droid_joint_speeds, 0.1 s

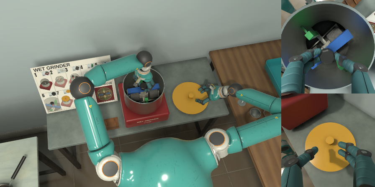R joints 109 116 -105 126 -58 28 -136, 439 -319 88, 37 51 -78, 81 -59 0, 51, tips 0 -35 145, 12 34 147, -12 34 147. L joints 151 46 -101 94 -56 79 116, 477 8 248, -1 0 -100, 70 71 -1, 31, tips 0 23 144, 12 -24 146, -12 -25 146. Torso joints 356. Base. Camera -155 161 1402, 45 -10 -89, -19 -98 1

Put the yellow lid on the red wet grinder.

[0.00, 0.00, 0.00, 0.00, 0.00, 0.00, 0.00, 0.59, 0.000, 0.000, 0.000, 0.000, 0.000, 0.000, 0.000, 0.000, 0.000, -0.25, 0.00, 0.35, -0.02, -0.25, 0.24, -1.90, 0.88, 0.000, 0.010, 0.000, 0.000, 0.000, 0.000, 0.000, 0.000, 0.000, 0.000, 0.000, 0.000, 0.00]
